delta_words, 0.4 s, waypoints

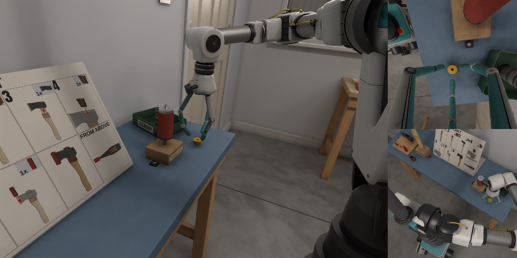R 42 352 712, 0 100 0, -48 0 88, 44, tips 0 -28 199, 24 14 199, -24 14 199. Camera 392, 3 43 90, 100 -8 0

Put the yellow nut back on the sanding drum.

R down 26 open 1t500501500i500500500m500499500
